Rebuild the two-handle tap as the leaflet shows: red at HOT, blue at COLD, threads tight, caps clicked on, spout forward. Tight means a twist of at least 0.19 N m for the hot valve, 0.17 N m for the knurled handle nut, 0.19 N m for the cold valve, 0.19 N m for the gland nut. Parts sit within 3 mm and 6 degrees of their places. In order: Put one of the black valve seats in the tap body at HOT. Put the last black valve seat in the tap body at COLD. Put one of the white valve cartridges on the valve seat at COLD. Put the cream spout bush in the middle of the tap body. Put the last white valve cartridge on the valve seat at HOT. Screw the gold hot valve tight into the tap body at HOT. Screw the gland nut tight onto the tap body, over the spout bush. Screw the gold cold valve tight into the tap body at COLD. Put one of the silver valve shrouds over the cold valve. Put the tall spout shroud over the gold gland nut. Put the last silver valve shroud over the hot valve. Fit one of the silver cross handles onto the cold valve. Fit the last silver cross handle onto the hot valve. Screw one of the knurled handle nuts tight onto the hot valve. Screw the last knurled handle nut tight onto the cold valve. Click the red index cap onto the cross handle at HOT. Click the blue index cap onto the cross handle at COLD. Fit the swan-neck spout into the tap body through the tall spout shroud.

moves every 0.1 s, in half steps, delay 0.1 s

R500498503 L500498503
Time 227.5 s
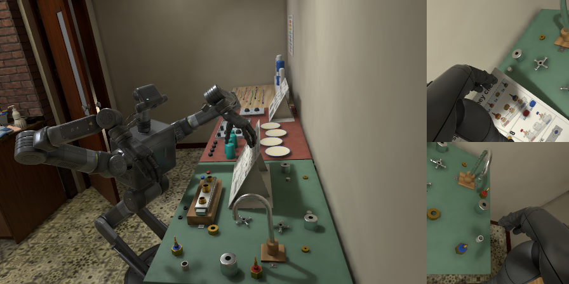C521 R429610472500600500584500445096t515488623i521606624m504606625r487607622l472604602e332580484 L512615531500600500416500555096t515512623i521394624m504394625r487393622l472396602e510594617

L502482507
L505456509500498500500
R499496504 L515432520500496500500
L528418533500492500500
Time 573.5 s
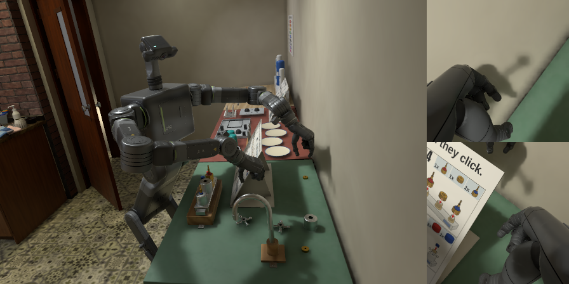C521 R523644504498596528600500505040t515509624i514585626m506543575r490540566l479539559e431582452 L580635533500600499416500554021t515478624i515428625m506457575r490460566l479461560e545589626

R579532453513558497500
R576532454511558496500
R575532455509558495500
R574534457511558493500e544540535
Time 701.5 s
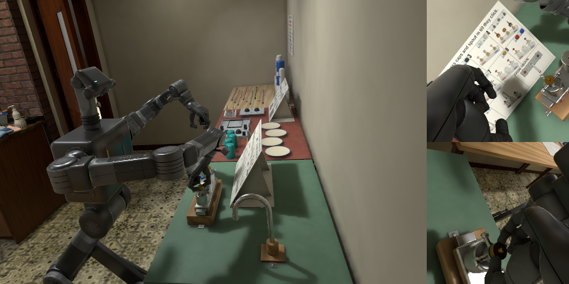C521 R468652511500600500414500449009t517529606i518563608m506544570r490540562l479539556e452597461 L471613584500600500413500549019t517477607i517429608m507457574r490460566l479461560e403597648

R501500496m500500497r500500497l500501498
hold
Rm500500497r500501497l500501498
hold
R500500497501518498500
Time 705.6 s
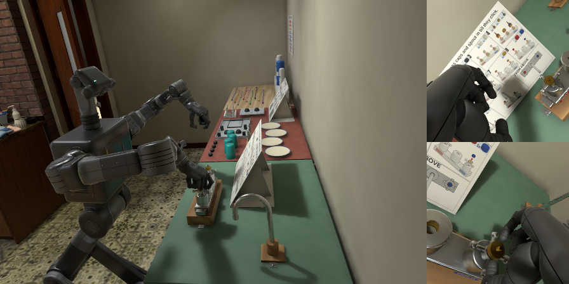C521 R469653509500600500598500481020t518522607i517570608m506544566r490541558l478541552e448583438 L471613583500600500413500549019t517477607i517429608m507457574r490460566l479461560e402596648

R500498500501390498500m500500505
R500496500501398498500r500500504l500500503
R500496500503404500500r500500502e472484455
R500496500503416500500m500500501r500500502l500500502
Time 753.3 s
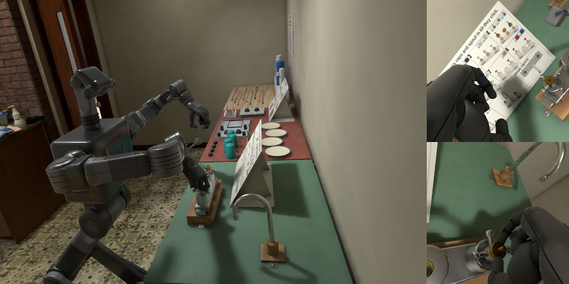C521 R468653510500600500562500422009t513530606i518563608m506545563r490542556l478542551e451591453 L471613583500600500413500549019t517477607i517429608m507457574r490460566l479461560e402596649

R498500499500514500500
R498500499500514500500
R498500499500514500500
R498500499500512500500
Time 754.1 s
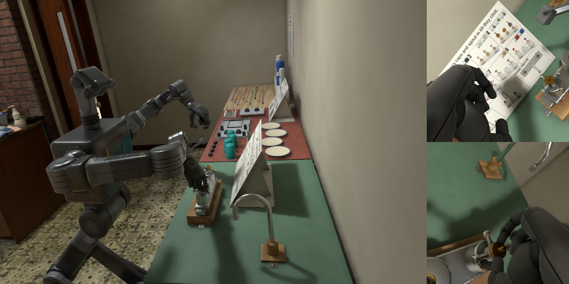C521 R468653510500600500552500415009t514530606i519563608m506545563r489543556l478542551e451593455 L471613583500600500413500549019t517477607i517429608m507457574r490460566l479461560e402596649

Rt505508496i501492496
Rt500500499i500499500
Rt500499500i500501500
Rt500498500i500502500
Rt500497500i500502500
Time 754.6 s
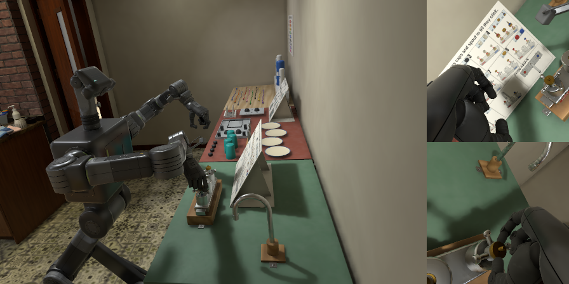C521 R468653511500600500552500415010t513529606i519564608m506545563r489543556l478542551e451593455 L471613583500600500413500549019t517477607i517429608m507457574r490460566l479461560e402596649

R500498497t500496501i500503500
Rt501493500i499508500m500499504r500498503l501498502
Rt502495500i498506500m500498507r501497504l501498503
Rm500498507r500498506l501498505
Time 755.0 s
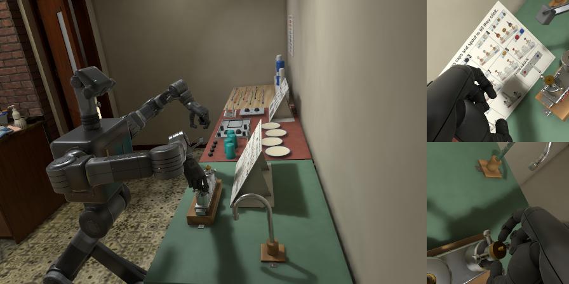C521 R468654511500600500552500414020t514522606i518572608m506543566r490541559l478540553e451593455 L471613583500600500413500549019t517477607i517429608m507457574r490460566l479461560e402596649

Rt502500500m500500506
Rm500501505r500500503
Rt501500500r500500502l500500502
Rr500500502
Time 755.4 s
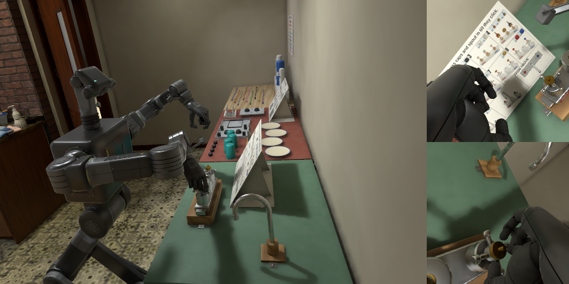C521 R468653511500600500552500414021t516522606i517572608m506543573r490540563l479539556e451593455 L471613583500600500413500549019t517477607i517429608m507457574r490460566l479461560e402596649

Rr500500502l500500502
Rr500500502
R498490499l500500502
R498478499r500500501
R500474497
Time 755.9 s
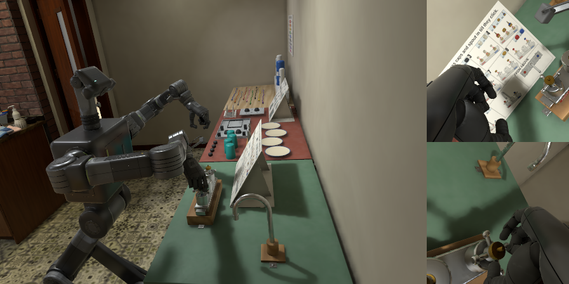C521 R468652511500600500552500414021t516522606i517572608m506544574r490540566l478539559e451593455 L471613583500600500413500549019t517477607i517429608m507457574r490460566l479461560e402596649

Rl501500500
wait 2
Rt501499501i500501502
R498498499t501495509i498508510
Rt501484516i498520516
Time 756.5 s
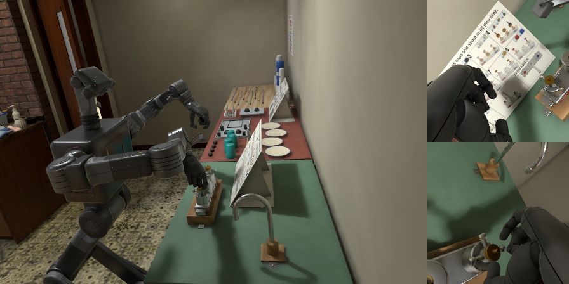C521 R468650510500600500552500414024t517520609i516575612m506544574r490540566l479539560e451591455 L471613583500600500413500549019t517477607i517429608m507457574r490460566l479461560e402596649

Rt501473515i499526513
Rt498472507i501520505
Rt499483501i501511499
Rt498493499i500505499
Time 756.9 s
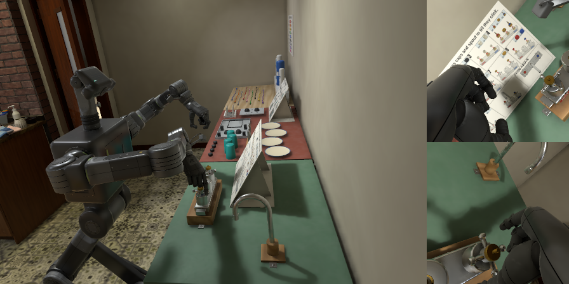C521 R468650510500600500552500414068t516490624i515602625m506544574r490540566l479539560e451591455 L471613583500600500413500549019t517477607i517429608m507457574r490460566l479461560e402596649

hold
hold
hold
R506476477t500505501i500496501e497474485 L498514512500492500500
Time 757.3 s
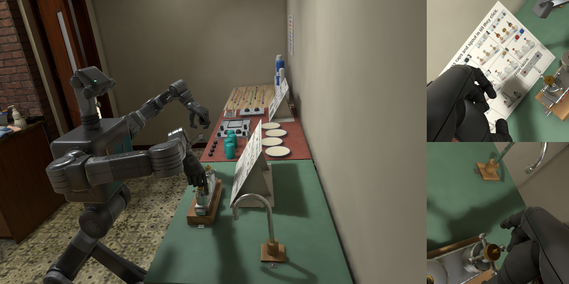C521 R468650511500600500552500414070t515488623i515604624m506544574r490540566l479539560e451591455 L471613583500600500413500549019t517477607i517429608m507457574r490460566l479461560e402596649

R513456452t500511501i500490501e492442460 L500534526500484500500
R522450425t500512501i500488501e481414441 L500560538500478500500
R526460408t499512500i500492499e470408429 L498582544500476500500
R530464396t499512500i500492499e460408426 L498594547501474498500
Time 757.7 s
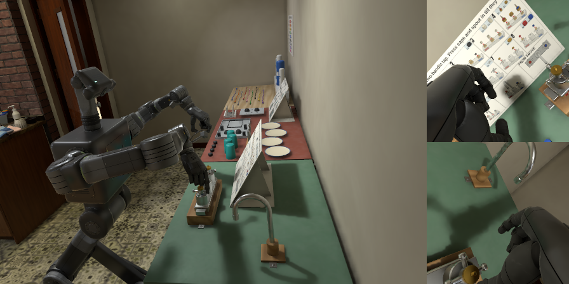C521 R473641497500600500552500414050t515502625i515590626m506544574r490540566l479539560e447575443 L471625591500600499407500536019t517477607i517429608m507457574r490460566l479461560e393601650

R531474392t500512500i500490500e459438420 L498602547503476500500
R533474393t500512500i500488500 L500598544500476500500
R531480392t500511500i500488500 L500602541500478500500
R531484392t500499500i500499500 L501604537501480498500e467510496
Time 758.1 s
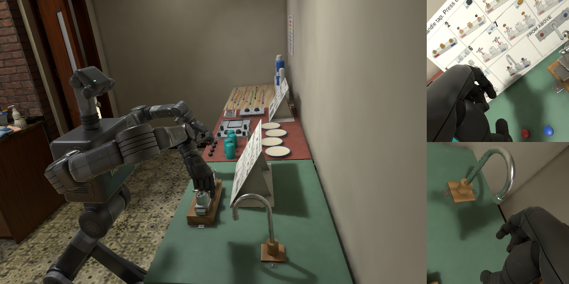C521 R479636474500600501552501415029t515516625i515577625m506544574r490540566l479539560e438567425 L471647601500600500402500519019t517477607i517429608m507457574r490460566l479461560e383604649

R533488393t501507499i501492499m500500499r500500499l500500499 L499604533501482498500e480510496
R534490391t500499500i500497500m500500501r500500501l500500501 L500606528500484500500
R533492396t500504500r500500501l500500501e460504442 L500604523500486500500
R527502409t500504500i500496500m500500501r500500501l501500500 L500592516
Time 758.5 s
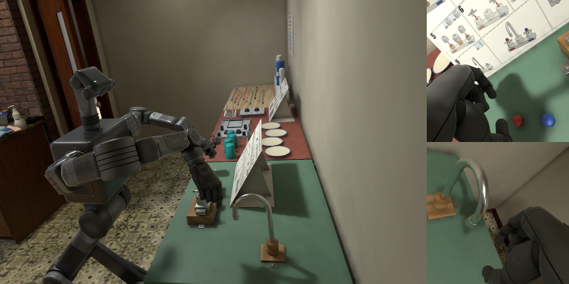C521 R485634452500600501552501414025t515518624i515573625m506543574r490540566l479539560e429569409 L471669607500600500400500507019t517477607i517429608m507457574r490460567l479461560e381605649

R519508433t501517497i502484497m500500497r500500497l500500498 L499572507501496498500e526486503
R509508464t500502500i500498500m499500500r500500499l500500499 L499540502
R503502487i499505501m500500501
R500500497r500500501l500500501 L501498498
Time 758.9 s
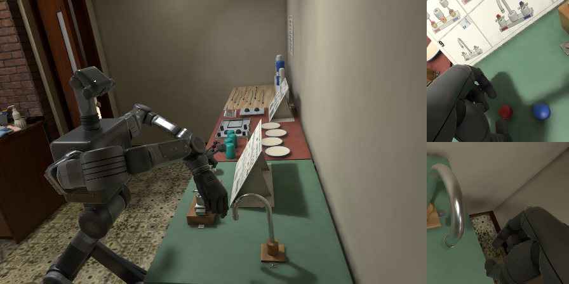C521 R488635443500600500552500415016t515525624i516568625m506543574r490540565l479539559e426570404 L471680608500600500400500506019t517477607i517429608m507457574r490460567l479461560e385603650

hold
L501500498
Rt500499500 L502512501
L502526504e522488502
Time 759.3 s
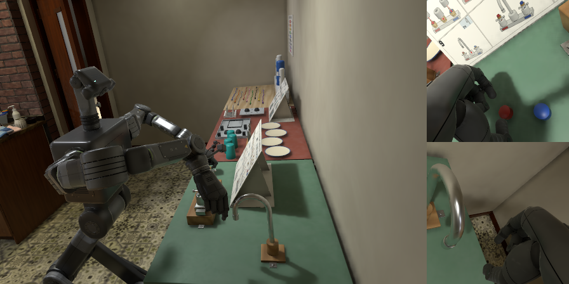C521 R488635443500600500552500414021t515522624i515572626m506544575r490540566l479539560e426570405 L472681609500600500400500506019t517477607i517429608m507457574r490460567l479461560e386603650

L500530503e526488500
L498526499e523492500
L500514497
hold
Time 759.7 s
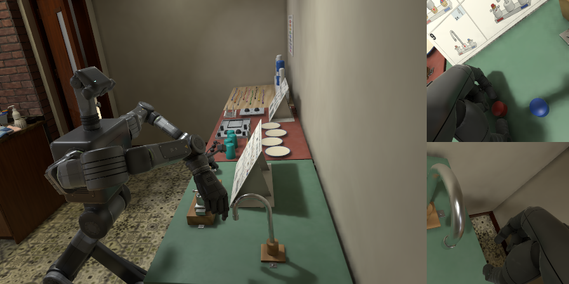C521 R488635443500600500552500414021t515521624i515572626m506544575r490540566l479539560e426570405 L472686609500600500400500506019t517477607i517429608m507457574r490460567l479461560e389601650

hold
Lt500497500i500503500
Lt501495500i501505500
Li501505500
Li500505500
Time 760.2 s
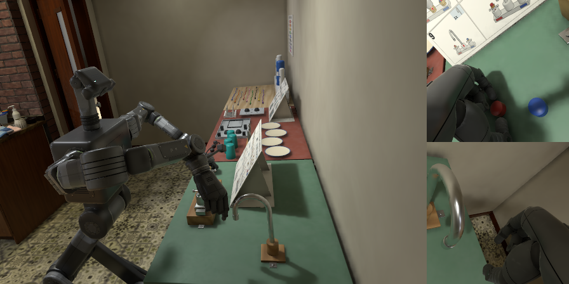C521 R488635443500600500552500414021t515521624i515572626m506544575r490540566l479539560e426570404 L472686609500600500400500506014t517474607i517432608m507457574r490460567l479461560e390601650

Li500505500
Lt500498500i501505500
Lt500497500i501505500
Lt500500499i500501499
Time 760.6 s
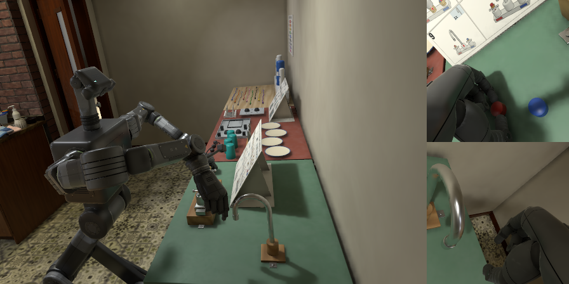C521 R488635443500600500552500414021t515521624i515572626m506544575r490540566l479539560e426570404 L472686609500600500400500506010t518472607i518437608m507457574r490460567l479461560e390601650

Lt500493497i501507496m500500498r500500498l500500499
Lt501485492i502514491m500500497r500500497l501500497
Lt502480490i504519489m500500497
Li504518489m500500497r500500497l501499497
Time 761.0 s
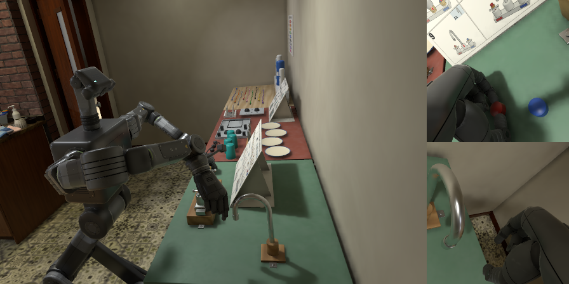C521 R488635443500600500552500414021t515521624i515572626m506544575r490540566l479539560e426570405 L472686609500600500400500506007t517470606i518439607m507457572r490460564l479461558e390601650

Lt503479489i504520488m500500497r500500497
Lt503483492i504517491m500500497r500500497l500500498
Lt502488494i502513493m500500497r500500497l500500498
L500494497t502491495i502510495m500500497l500500498
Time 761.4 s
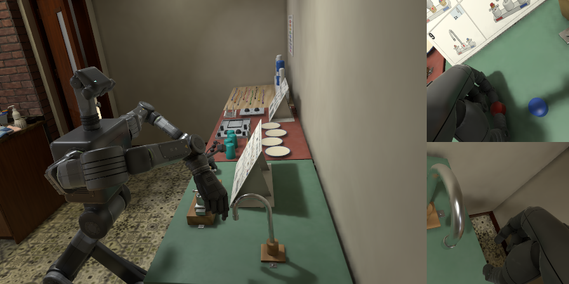C521 R488635443500600500552500414021t515521624i515572626m506544575r490540566l479539560e426570404 L472686609500600500400500506006t517469607i518439608m507457569r490460561l479460555e390601650

L501468493500502500500m500500497r500499497l500499498
L501440483500506500500m500500497l500499498
L502424466502514501500
L504420447502522501500m500499498r500499498l500499498
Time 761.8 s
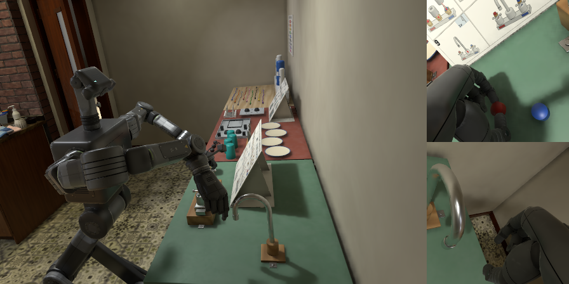C521 R488635443500600500552500414021t515521624i515572626m506544575r490540566l479539560e426570404 L472680608501600500400501508007t518469607i518439608m507457565r490459558l478459553e387600650

L506424433500528500500t501490495i502512494
L506432425500530500500t501488494i503514493m500499499
L507436418500532500500t501487493i503515492r499499499
L508440417499534502500
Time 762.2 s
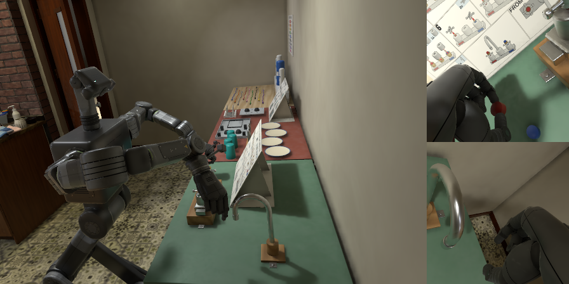C521 R488635443500600500552500414021t515521624i515572626m506544575r490540566l479539560e426570405 L473665595500600500403500526007t518469607i518439608m507456563r490458556l478458551e390599650

L510444415499536502500
L508448414500536500500t502487493r500499500
L506452413500536500500
L506456413500536500500
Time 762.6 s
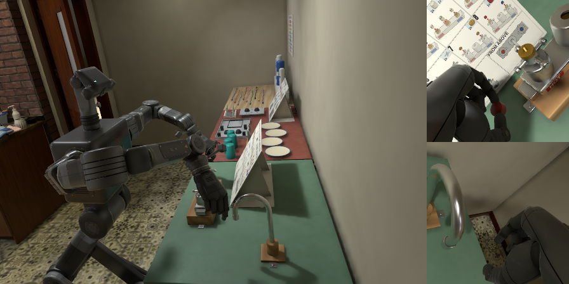C521 R488635443500600500552500414021t515521624i515572626m506544575r490540566l479539560e426570405 L475652575500600500415500552007t517469607i518439608m507455563r490457556l478458551e406598648

L508462414500534500500e580480477
Re499494502 L507470418500532500500e575476474
L504490441500524500500
L502506463500516500500
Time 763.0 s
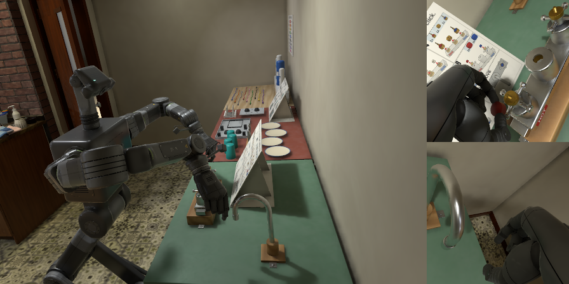C521 R488635443500600500552500414021t515521624i515572626m506544575r490540566l479539560e426569405 L476645560500600501428500570007t518469607i518439608m507455563r490457556l478458551e419594644

hold
L498502496
hold
hold
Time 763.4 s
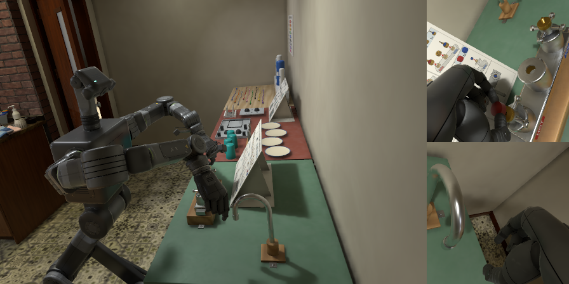C521 R488635443500600500552500414021t515521624i515572626m506544575r490540566l479539560e426569405 L476647555500600501434499575007t518469607i518439608m507455563r490457556l478458551e423594642

hold
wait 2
L498500499
L498504499
L498506499
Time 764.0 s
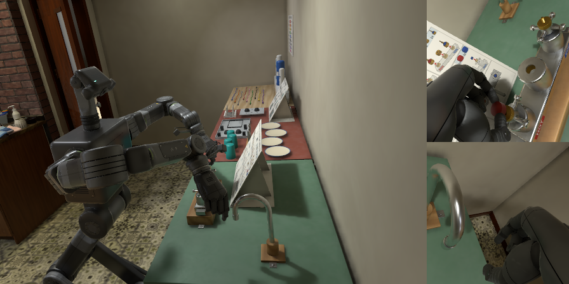C521 R488636443500600500552500414021t515521624i515572626m506544575r490540566l479539560e426569405 L476647555500600501433500575007t518469607i518439608m507455563r490457556l478458551e423594642

L498508499
L498508499
L498498499t503485492
Li503516491
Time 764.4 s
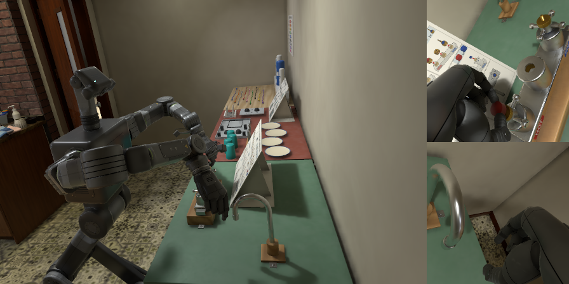C521 R488635443500600500552500414021t515521624i515572626m506544575r490540566l479539560e426569405 L476648555500600501433500575007t518469607i518439608m507455563r490457556l478458551e423594642

hold
hold
L497498500
hold
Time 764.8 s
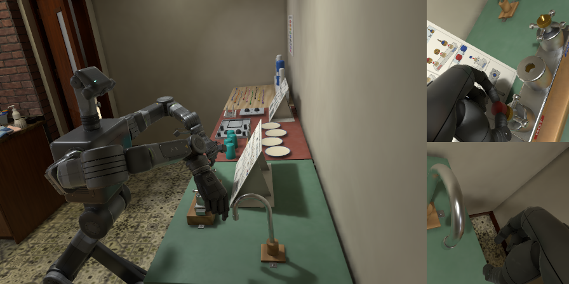C521 R488636443500600500552500414021t515521624i515572626m506544575r490540566l479539560e426569405 L477648555500600501433499575007t518469607i519439608m507455563r490457556l478458551e423594642

Lt501487493i501514492m500499499r500499499
L499498502t501491495i500511494
L500498503r500500499
L500500503i502510495
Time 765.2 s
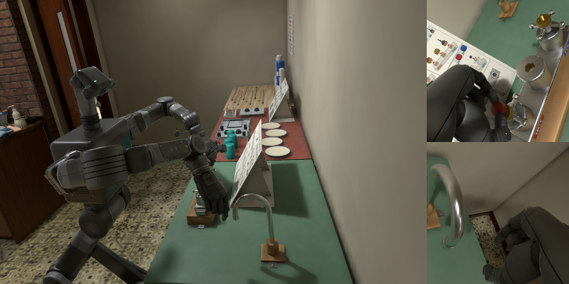C521 R488636443500600500552500414021t515521624i515572626m506544575r490540566l479539560e426569405 L476648555500600501433499575007t518469607i518439608m507454562r490456556l478458551e423594642

hold
hold
L497500497
hold
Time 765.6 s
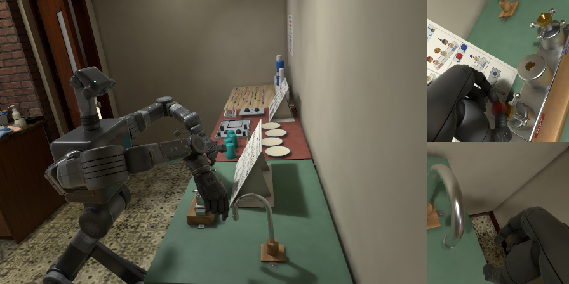C521 R488635443500600500552500414021t515521624i515572626m506544575r490540566l479539560e426569405 L477648556500600501433500574008t519469607i518439608m507454562r490457555l478458551e423594642

L498500496
hold
L500498497
hold
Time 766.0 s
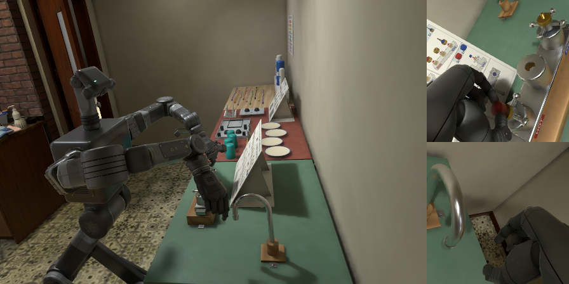C521 R488636443500600500552500414021t515521624i515572626m506544575r490540566l479539560e426569405 L477649555500600501433499575008t519469607i518439608m507454562r490457555l478458551e423594642

L500500500
hold
L499502502
L497500500
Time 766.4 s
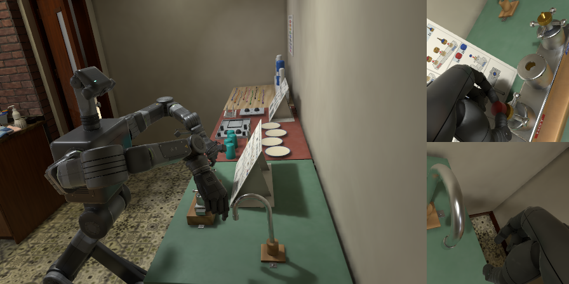C521 R488635443500600500552500414021t515521624i515572626m506544575r490540566l479539560e426569405 L477649556500600501433500574008t519469607i518439608m507454562r490457555l478458551e423594642

L496500499
hold
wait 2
L498500499
L498504499
